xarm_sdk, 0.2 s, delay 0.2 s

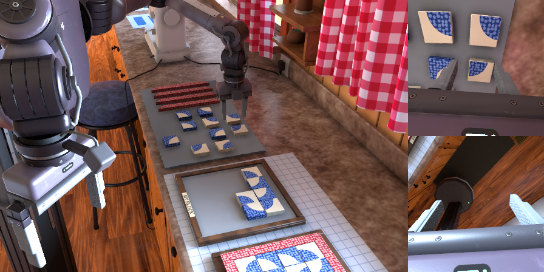R 468 -335 361, 0 0 -100, 0 -100 0, 110. L 349 539 65, 1 1 -100, 76 65 1, 60. Base. Camera 826 -625 762, -39 76 -53, 90 44 -2
right.set_servo_cartesian([468.0, -334.8, 360.9, -180.0, 0.1, 0.0])
right.set_gripper_position(850)
left.set_servo_cartesian([348.7, 538.6, 65.4, 179.2, -0.1, 130.4])
left.set_gripper_position(460)
base.move(0.0, 0.0, 0.0)

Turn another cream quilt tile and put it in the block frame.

right.set_servo_cartesian([468.0, -334.6, 361.0, -180.0, 0.2, 0.0])
left.set_servo_cartesian([324.4, 584.7, 51.2, 179.8, 0.1, 130.4])
base.move(-0.1, 0.1, 0.0)
